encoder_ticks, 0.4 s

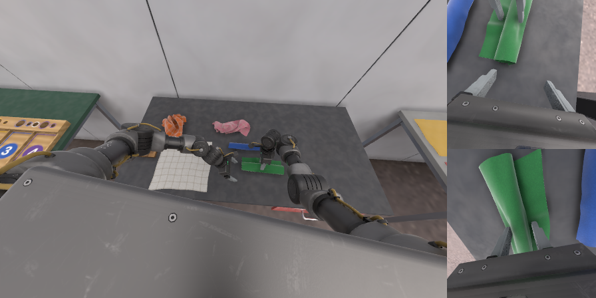R joints 33 -4 -10 43 -52 -87 -35, 509 -130 827, -20 -3 -98, 97 12 -21, 42. L joints 48 22 -98 83 -28 -14 49, 431 16 844, 8 -56 -82, -99 -15 0, 100. Torso joints 944. Base. Head 12 60. Camera 115 14 1622, 49 10 -87, 21 -98 0
2423,2002,1939,2539,1460,1057,1646,42,2597,2300,936,2992,1731,1886,2603,100,944,0,0,2048,2185,2731

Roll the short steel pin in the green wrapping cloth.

2303,2074,1825,2804,1474,1148,1722,42,2597,2300,936,2992,1731,1886,2603,100,944,0,0,2048,2185,2731
